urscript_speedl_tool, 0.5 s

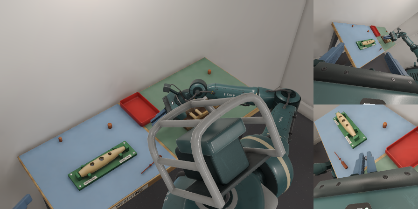R -10 996 922, -74 65 -18, -24 0 97, 8. L -386 840 494, 25 38 89, 91 -41 -8, 110. Base. Camera 1087, 0 70 72, 100 0 0

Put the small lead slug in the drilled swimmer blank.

speedl(in_tool([0.137, -0.076, 0.166, 0.11, 0.01, -0.09]), a=5) # right
rq_move(255) # right
speedl(in_tool([0.000, 0.000, 0.000, 0.00, 0.00, 0.00]), a=5) # left
rq_move(0) # left
set_base([0.000, 0.000, 0.000])
